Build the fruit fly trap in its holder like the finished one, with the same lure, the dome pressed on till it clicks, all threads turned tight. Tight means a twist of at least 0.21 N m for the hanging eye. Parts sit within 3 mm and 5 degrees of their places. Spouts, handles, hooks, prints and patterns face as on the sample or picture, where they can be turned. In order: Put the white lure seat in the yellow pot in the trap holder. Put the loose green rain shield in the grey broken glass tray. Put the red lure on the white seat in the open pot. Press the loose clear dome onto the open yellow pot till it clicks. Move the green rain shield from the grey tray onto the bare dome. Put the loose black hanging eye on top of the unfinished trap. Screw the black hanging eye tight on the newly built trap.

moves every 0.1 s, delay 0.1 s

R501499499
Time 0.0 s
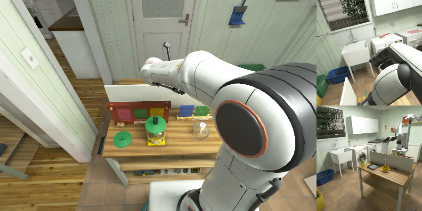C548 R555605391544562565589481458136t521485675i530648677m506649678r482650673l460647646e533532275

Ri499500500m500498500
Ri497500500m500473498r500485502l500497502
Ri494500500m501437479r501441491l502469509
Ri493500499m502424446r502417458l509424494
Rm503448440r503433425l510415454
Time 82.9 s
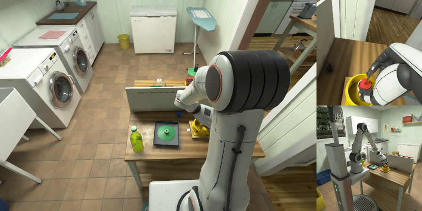C548 R571673380511594533595500468022t522536677i522597678m509561604r486557594l470555584e536538297

R501454500
R500449500
R498448503
R495451508500498500500t500497500i499502500
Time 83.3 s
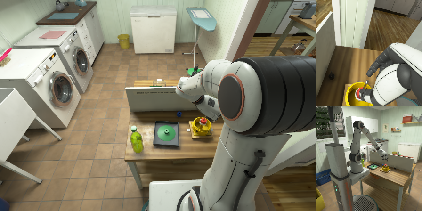C548 R571651380510594533595501468021t521536677i522597678m509561605r486557594l470555584e538533280

R489459517500496500500t500496500i499503500
R482469526501494500500
R477482536502492500500i500501500
R473492541502490500500
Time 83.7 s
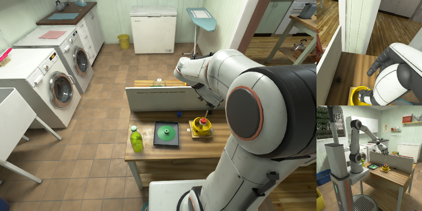C548 R565635389508593535597501475026t521533677i521600678m509562605r486557594l470555584e537533280

R472498542501490500500
R471499543502490500500
R472500543503489501500
R472500542503489501500
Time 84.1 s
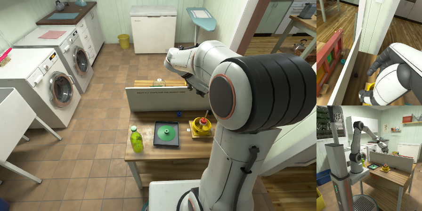C548 R552633408503593537599501490027t521533677i521600678m509562605r486557594l470555584e533536291

R472500542502489501500
R472500542502489501500
R472500544503489501500
R471500544503489500500
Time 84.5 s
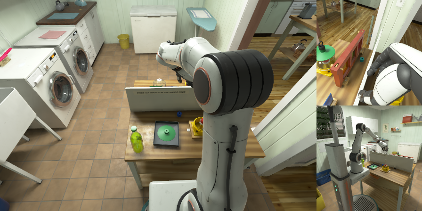C548 R539633426496592538600502505027t521533677i521600678m509562605r486557594l470555584e530541302

R471500543503489500500
R472500542503489501500
R473499542503490501500
R472499544503489501500
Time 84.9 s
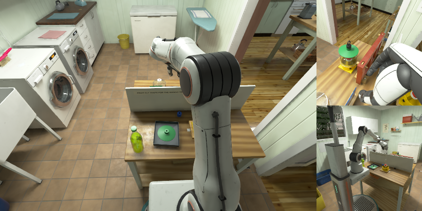C548 R526633445490591539598501521027t521533677i521600678m509562605r486557594l470555584e525549314

R471500543503489501500
R472501543503489501500
R473507541503490501500
R477515537503491501500
